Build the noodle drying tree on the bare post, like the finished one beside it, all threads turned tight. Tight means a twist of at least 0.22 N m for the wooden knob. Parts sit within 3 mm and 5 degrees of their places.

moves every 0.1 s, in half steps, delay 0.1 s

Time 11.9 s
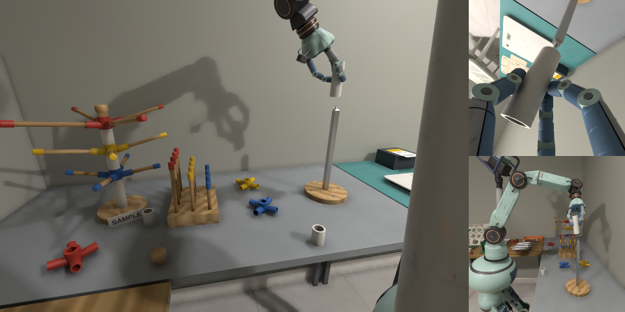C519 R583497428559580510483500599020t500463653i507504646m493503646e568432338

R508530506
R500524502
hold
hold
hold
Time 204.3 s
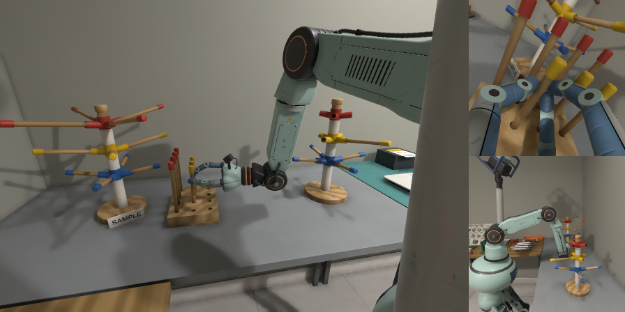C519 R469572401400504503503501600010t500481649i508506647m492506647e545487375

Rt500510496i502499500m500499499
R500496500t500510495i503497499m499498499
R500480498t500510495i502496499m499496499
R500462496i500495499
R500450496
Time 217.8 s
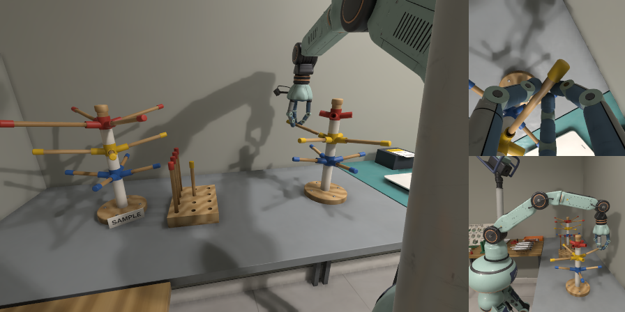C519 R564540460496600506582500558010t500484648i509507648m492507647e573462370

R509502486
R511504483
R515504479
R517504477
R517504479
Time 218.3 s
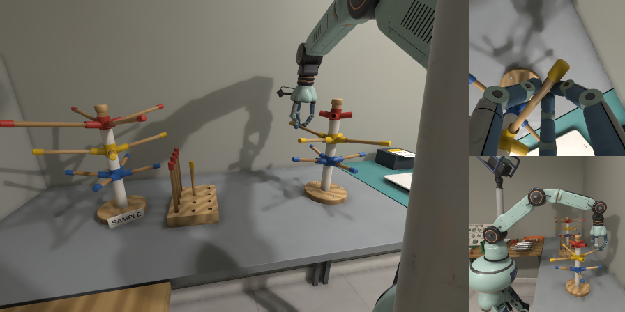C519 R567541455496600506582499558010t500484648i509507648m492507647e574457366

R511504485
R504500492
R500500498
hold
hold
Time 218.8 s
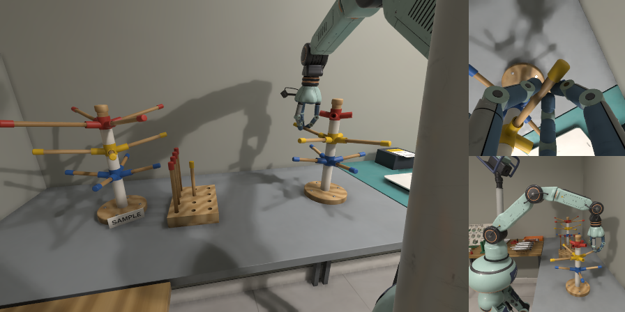C519 R569542453496600506582499557010t500484648i509507648m492507647e575455365

Rt500497500i500496499m500498500
Ri501495499
hold
Rt500497499i500496498
Rt500497499
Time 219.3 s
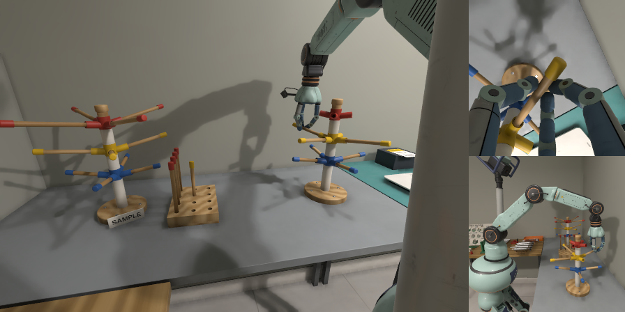C519 R569542453496600506582499557012t500478648i510504647m492505647e575455365

Rt500497499i499498498
Rt500497499i497499499
Rt500496499i496501499
Rt500495500i496502500
Rt500494501i497502500
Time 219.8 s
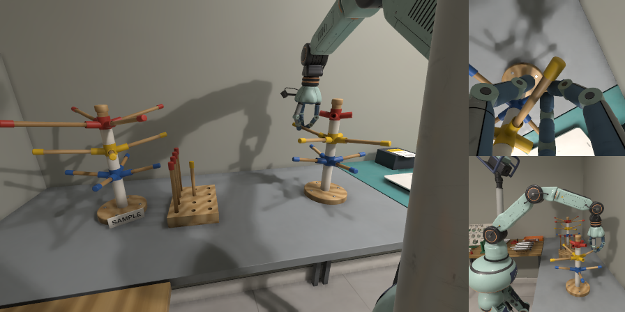C519 R569542453496600506582499557014t500473647i507505646m492505647e575455365

Ri499502501
Rt500499500i501500501
R502498500t500501499i502499500
R504482500
R504464500m500499500
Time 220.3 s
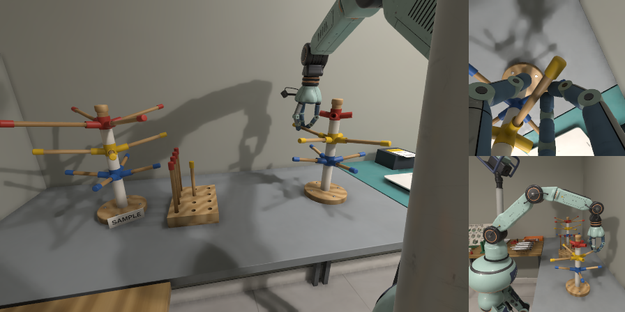C519 R570539453496600506582499558016t500471647i508505646m492505647e575455365

R498456498500496504500
R484460493500490508500t500501500
R455476488499480520500
R423498480496466532500
R399518473496456542500
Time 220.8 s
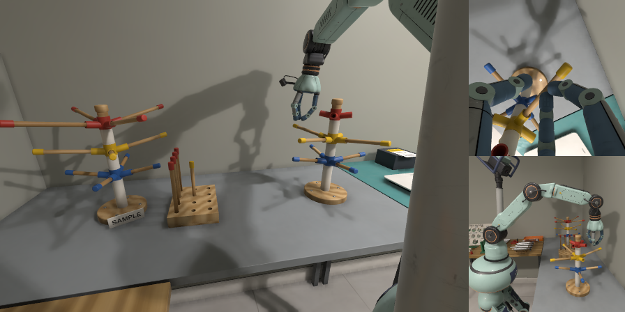C519 R557533449478597502567514572015t500472647i508505646m491504647e575452363

R386534468495450548500
R382546468497452548500
R382554468499454548500
R380558464504458546500
R380560460506462546500
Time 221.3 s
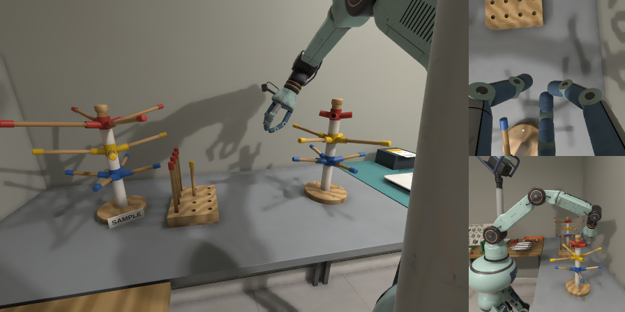C519 R527544440445582486526533591015t500472647i508505646m491504647e570460368

R382562456508464546500
R386562456509468549500
R390564452513470557500
R401564449515472561500
R417564449517476565500
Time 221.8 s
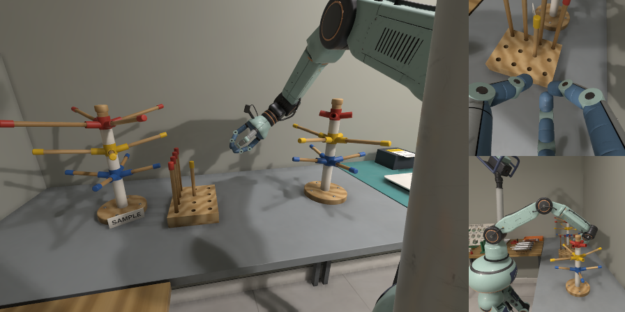C519 R494561426416546471478521595015t500472647i508505646m491504647e562476376

R432558454516484567500
R448548463515492559500
R456538468512496547500
R457524474506498528500
R459512482
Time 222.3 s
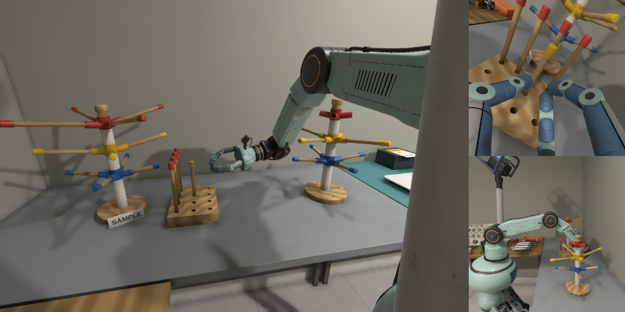C519 R481570417406513468468500595015t500472647i508505646m491504647e555497381

R474504491
hold
hold
hold
R486502495
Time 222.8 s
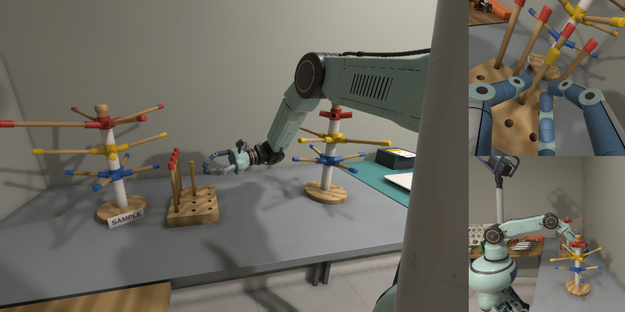C519 R477570416406512468468500595015t500472647i508505646m491504647e553497380

R470504492
R460506490498500500500
R459506488
R467504488
R476502493
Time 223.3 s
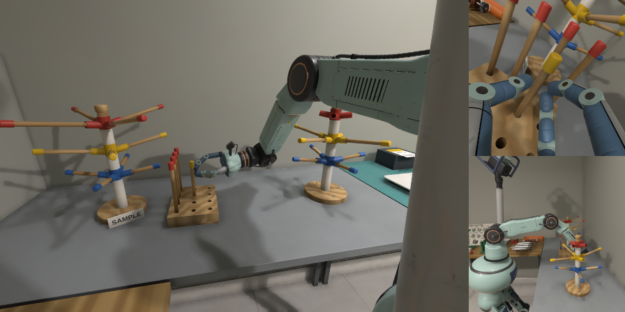C519 R468572413406512468468501595015t500472647i508505646m491504647e548499379

R488500497
hold
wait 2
Rt500503501
hold
hold
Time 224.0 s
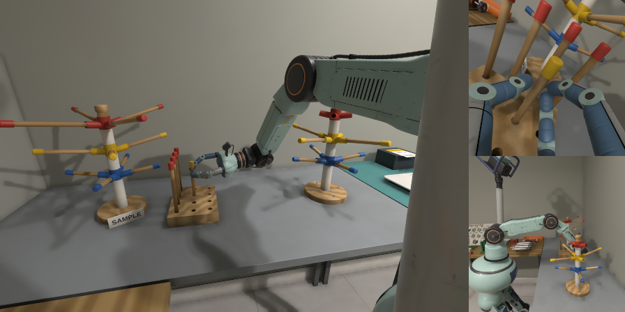C519 R467572413406512468468501595014t500474648i508505646m491504647e547499378

Rt500503501
Rt500503501
Rt500503501
Rt500505500
Rt500506499
Rt500506499
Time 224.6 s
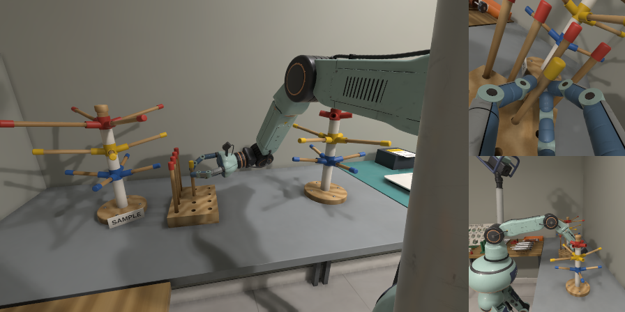C519 R467572413406512468468501595011t500479649i508505646m492504647e547499378

Rt500507498
Rt500508497i501498500
Rt500509496
R500498500t500510496i502496501
R500478498i501495500
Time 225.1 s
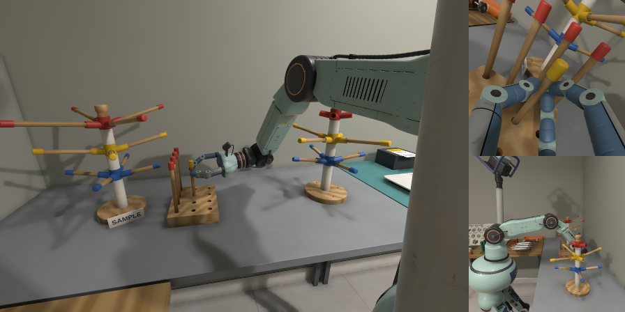C519 R467572413406512468468501595010t500483648i508507647m491506647e547499378

R502458496t500509496i500495499
R504446496498500498500
R508442502494502496500
R525440519483508487500
R548438539469516476500
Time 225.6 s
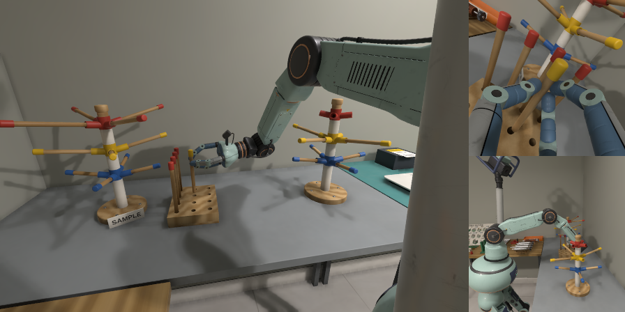C519 R469558414406515470471508595010t500484647i509507648m492507647e550485376

R573438554460522470500
R591438565452528465500
R601442567450532465500
R603448564452534467500
R609452562456538470500
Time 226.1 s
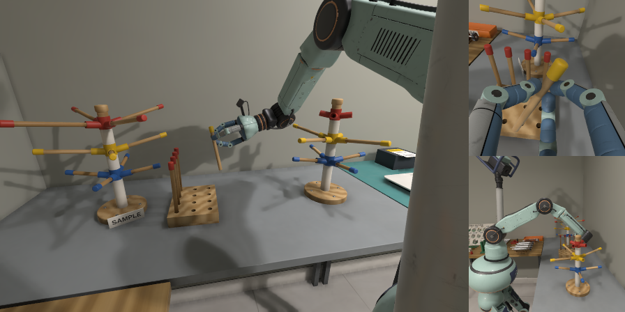C519 R491543430407532484501548588010t500484647i509507648m492507647e564468372

R613454562457540472500
R615458558461540474500
R615462556465542476500
R617466554467544476500
R621470551469544476500
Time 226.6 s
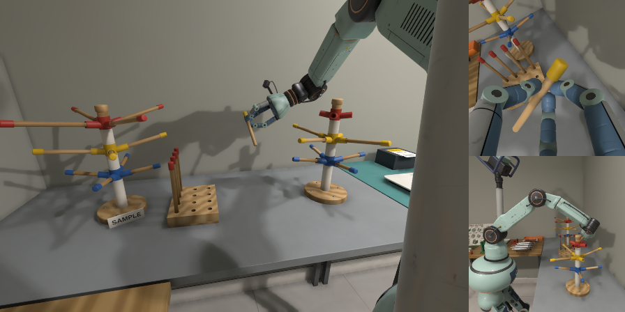C519 R523532447414552503545570556010t500484647i509507648m492507647e578458367

R620474546473546477500
R624478545473548477500
R626480541475548479500
R626486535475550479500
R627494527475552477500
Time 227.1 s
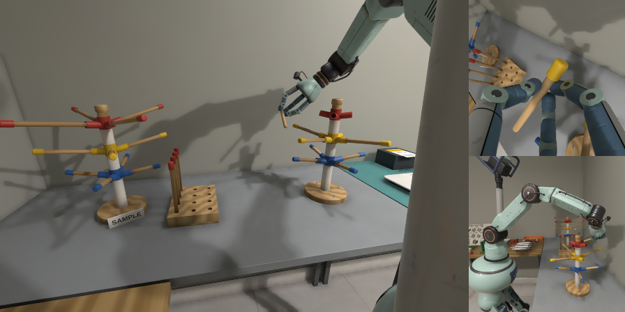C519 R561526460435573523576565505010t500484647i509507648m492507647e588454364

R629498519473552475500
R630504511473554475500
R628512503471554472500
R629520489470554470500
R625526479468554468500
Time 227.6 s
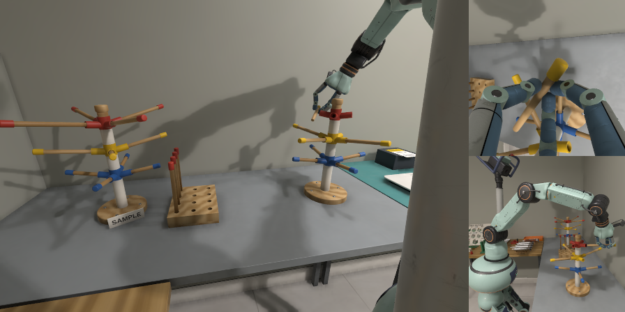C519 R594528462465590526579544456010t500484647i509507648m492507647e595454363

R618530466466552466500
R606532458466548466500
R578528456472538470500
R548526459477528475500
R512524467487514483500
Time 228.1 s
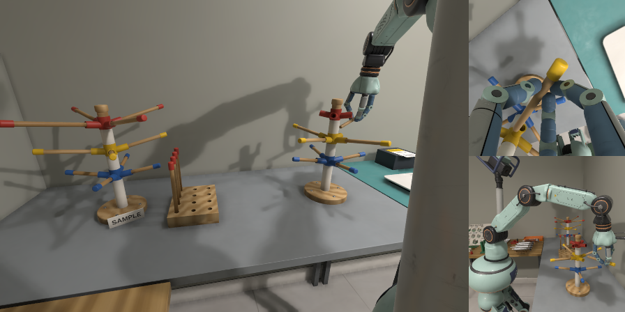C519 R623535452499600507558506419010t500484647i509507648m492507647e598458365

R485520477494504494500
R483512485
R492506494498500500500
hold
hold
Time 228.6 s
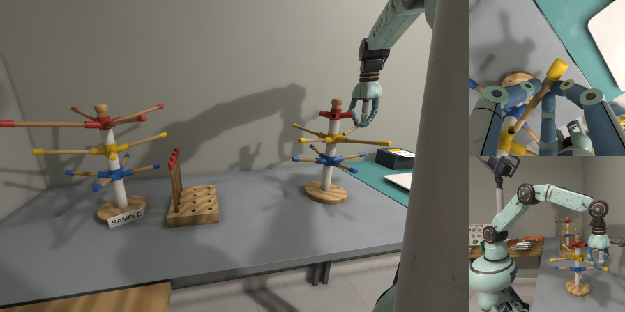C519 R622539447504600503555500416010t500484647i509507648m492507647e596455364

R494504500500502502500
R490508499498506502500
R488506497498504502500
R488504495
R488502491
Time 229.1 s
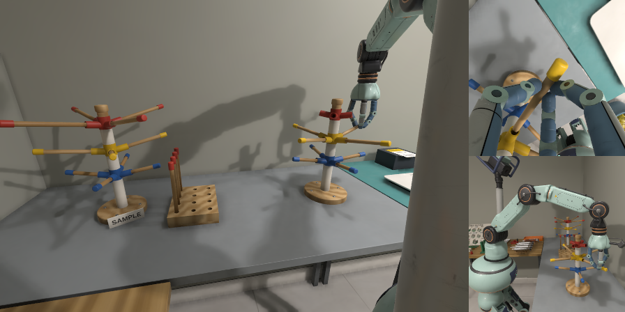C519 R620540447503600502553500415010t500484647i509507648m492507647e595455364

R487502489
R483502487
R479506485
R477506483
R479504485
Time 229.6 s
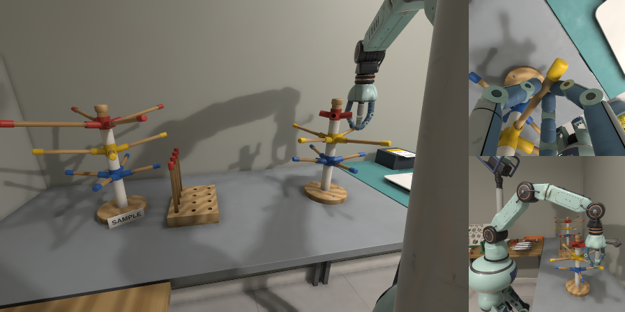C519 R615541443503600502553500415010t500484647i509507648m492507647e592451361

R488502491
R496500498
hold
hold
Rt500497500i499497499m499496499
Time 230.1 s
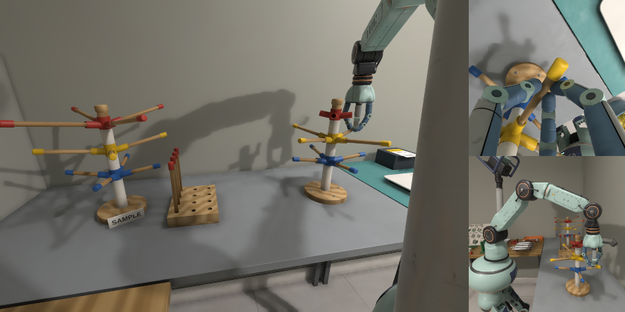C519 R613541442503600502553500415010t500484647i510507648m492507647e591450360

Rt500497499i498495498
Rt500497499i497493497m498496499
Rt500497499i497494497m498496499
Rt500497499i497496498
Rt500497499i498498499m499499500
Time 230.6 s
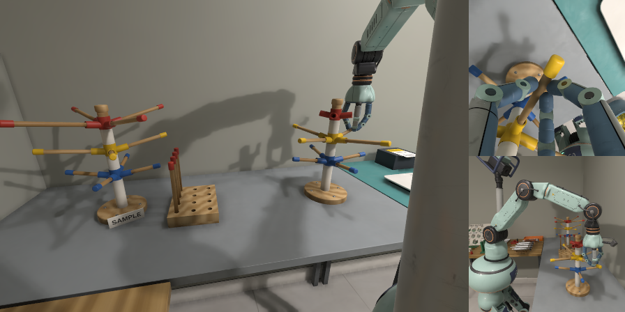C519 R613541442503600502553500415011t500478647i508502645m491503646e591450360

Rt500497499i499501500m500501500
hold
hold
Rt500494501i503504502m501501501
Rt500495501i505505503
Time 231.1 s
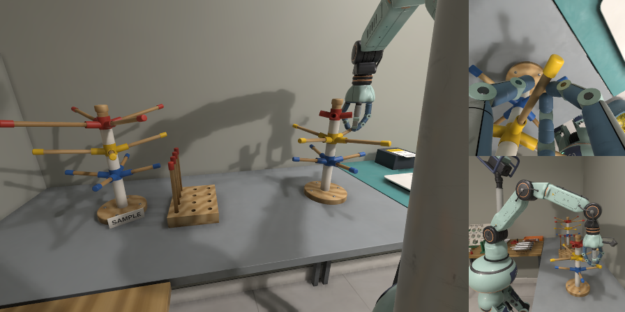C519 R613541442503600502553500415016t500472646i508505646m491505647e591450360

Ri504504502
Ri501500500
Ri499498499
R502486498i498498499
R502468494
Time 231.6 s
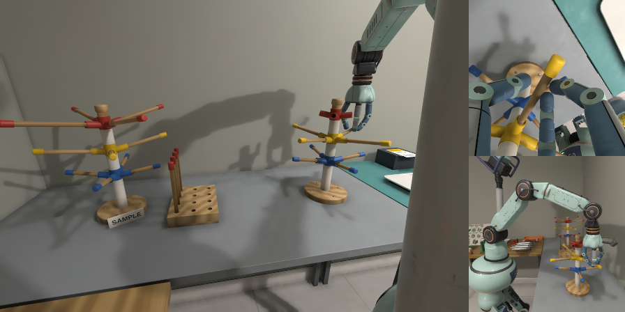C519 R613540442503600502553500415018t500470647i510506647m491505647e591450360

R496456496502498500500
R490450503504494502500t500501500
R469444520510480509500
R446444537515464515500t500502500
R424454544521452521500
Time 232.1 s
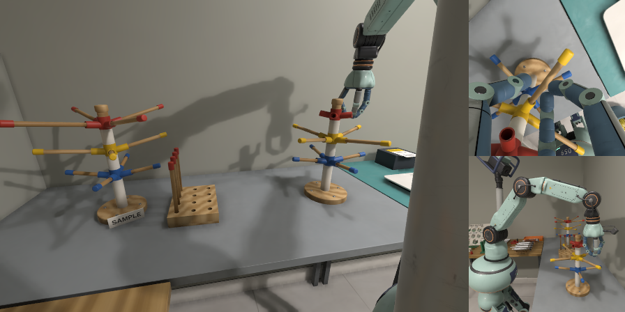C519 R607526446496600509565509424017t500471647i509505647m492505647e590446356

R408464541523444525500
R400480533521442527500
R397494523518442529500
R391506514520440531500
R386516506520440531500
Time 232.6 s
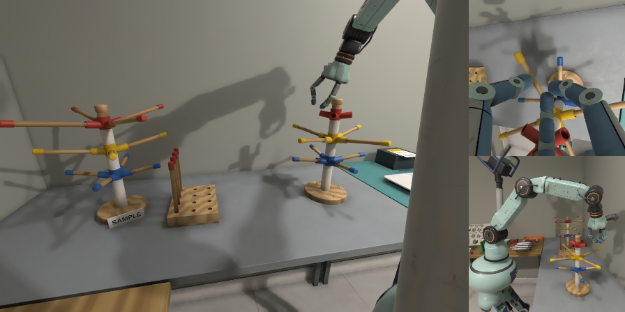C519 R575522454461590517588542477016t500472647i509505647m492505647e587447358

R380526498520442531500
R376534493520444533500
R376540487520448531500
R379544484522452531500
R377546479522454529500
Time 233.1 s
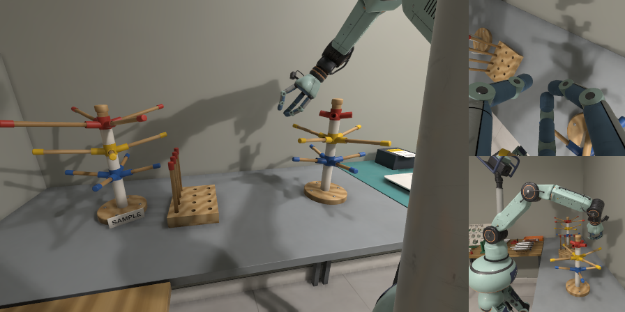C519 R544530451434575508574563524016t500472647i509505647m492505647e581454364

R379546478523458527500
R381548474523460525500
R379548470525462525500
R382546468527464527500
R382548462531464528500
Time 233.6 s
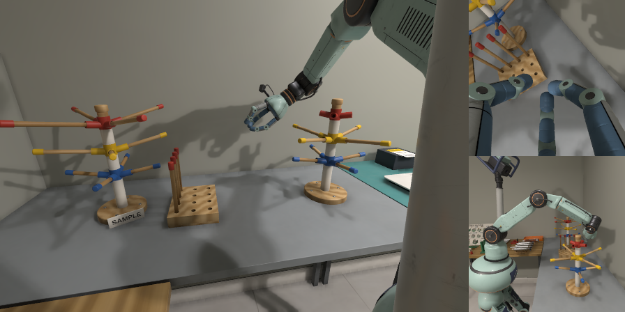C519 R511542443417556494541566563016t500472647i509505647m492505647e570464371

R388548458533466528500
R390550452534466530500
R397552446538468532500
R401556441544470536500
R413558433548476543500
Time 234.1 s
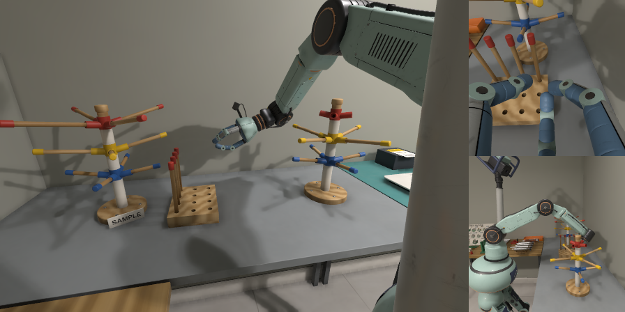C519 R481555429408535483500545589016t500472647i509505647m492505647e557477375

R430558432548482545500
R451556437546490543500
R471550446542498540500
R480538459532502532500
R481522477519504517500
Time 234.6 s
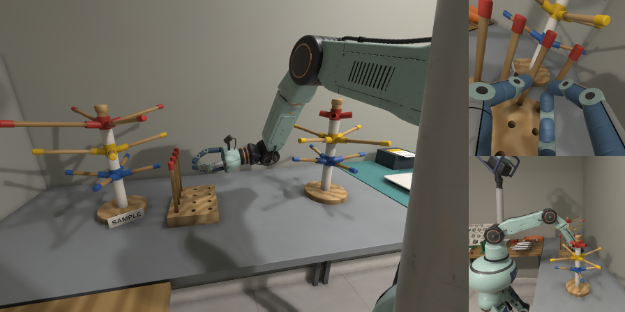C519 R467569413401505484485502599016t500472647i509505647m492505647e548492377

R489510489508502506500
hold
R500500500
hold
R498500500
R486500499
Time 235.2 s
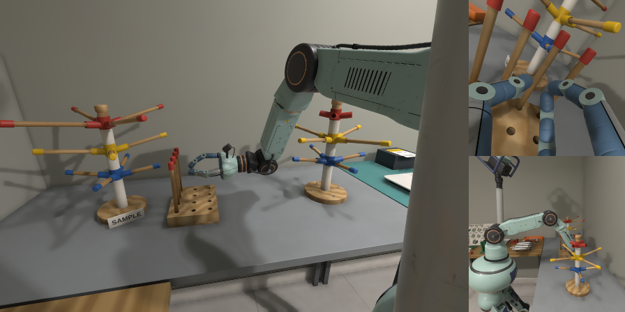C519 R466569412401504485485500599016t500472647i509505647m492505647e547494377

R470500496
R460502494
R456502494498500500500
R462500494
R474500497
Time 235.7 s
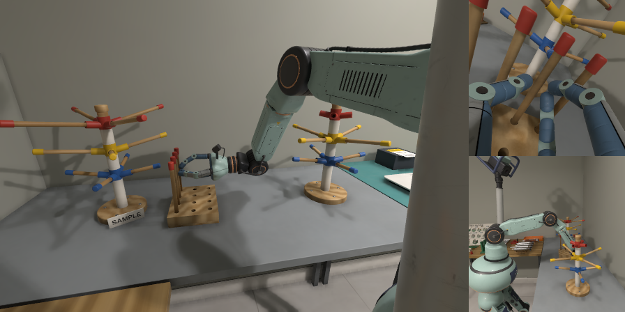C519 R456570411401504485485501599016t500472647i509505647m492505647e541496375

R486500497
R494500500
hold
hold
Rt500504500
Rt500503501
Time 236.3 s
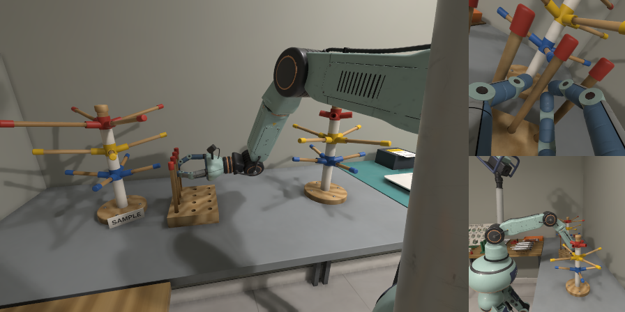C519 R454570411401504485485501599016t500473647i509505647m492505647e540496375

hold
Rt500503501
Rt500503501
Rt500503501
Rt500504500
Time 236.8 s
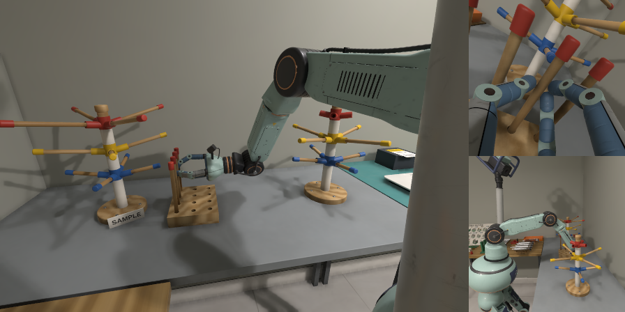C519 R455569411401504485485501599012t500477649i509505647m492505647e540496375

Rt500505500
Rt500506499
Rt500506499i500499500m500500499
Rt500508497m499499499
Rt500509496i500497499m498499499
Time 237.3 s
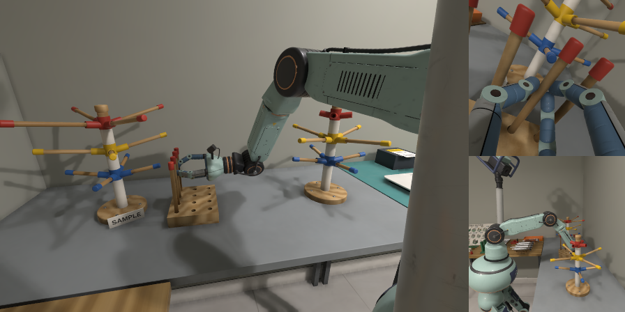C519 R455569411401504485485501599010t500482649i509507647m491506647e540496375

Rt500510496i500495499m499497499
Rt500510496i499494499m499496500
R500498500m500494500
R500480498
R500460498
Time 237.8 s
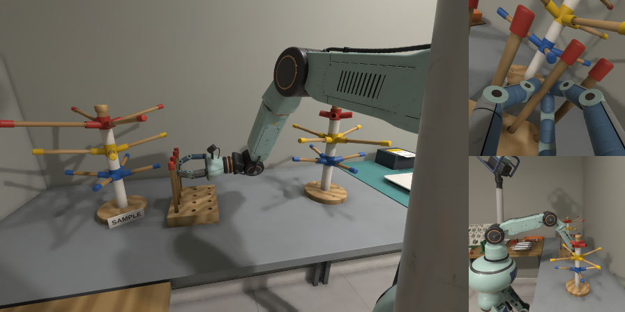C519 R455568411401504485485501599010t500483648i508507647m491506647e540494375

R502450496
R506452496498500498500
R524464501495496488500
R546474508491492477500
R573474522488490465500
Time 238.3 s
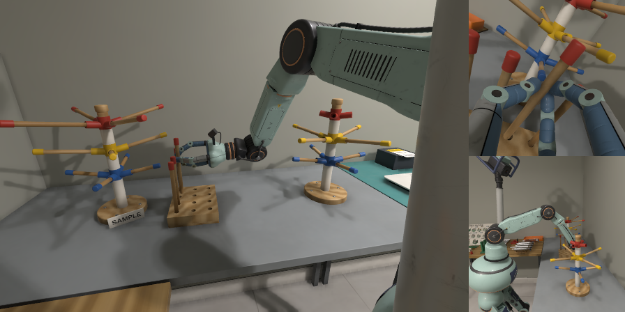C519 R462557411403515481482508598010t500483648i508507647m491506648e545481373

R590470537484490455500
R598460549487494451500
R599452557489498451500
R599444563491504451500
R595440563495508452500
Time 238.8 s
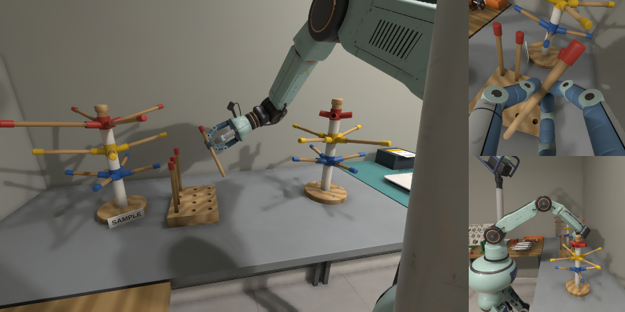C519 R486547424416549476487525596010t500483648i508507647m491506648e558466370

R593436565496514454500
R593438563498518454500
R595438559500522454500
R595442555503526452500
R601446553503530450500
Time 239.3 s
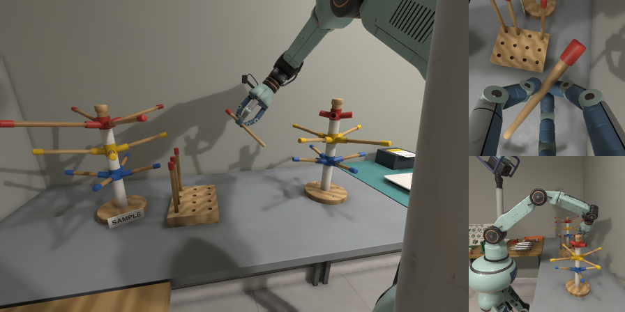C519 R513531441441580488516526595010t500483648i508507647m491506648e565457366

R604448550505532448500
R602452543507534448500
R596454537507534450500
R585464527506530458500
R567476514508524470500
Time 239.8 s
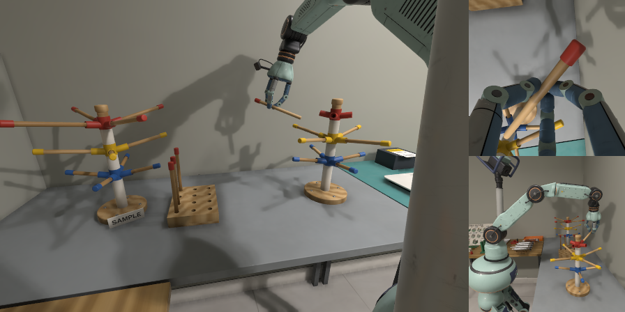C519 R541519452480598505551506586010t500483648i508507647m491506648e567454363

R550494497505514482500
R535508486
R517510489
R504504496
hold
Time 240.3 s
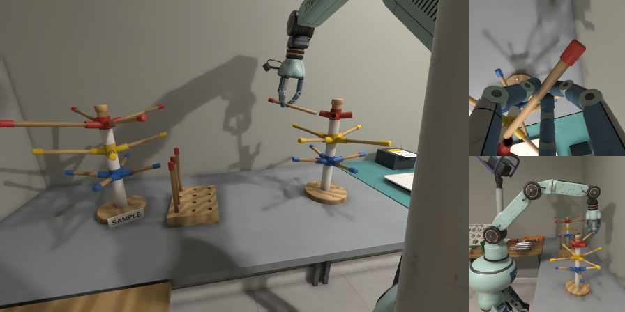C519 R549519451488599508556500583010t500483648i508507647m491506648e569449360

hold
R498502500498492494500
R500502498497486490500
R502502496498490494500
R508502492
